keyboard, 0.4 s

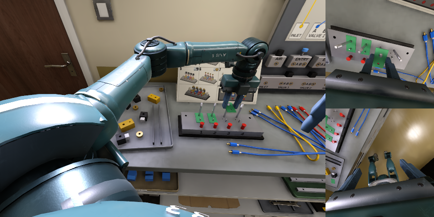R 264 150 101, 0 100 0, 70 0 -72, 110. L 266 337 425, 0 100 0, 100 0 -6, 33. Base. Head 46 40. Camera 1355, 0 64 77, 100 0 0

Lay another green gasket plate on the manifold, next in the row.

L> f41 x33
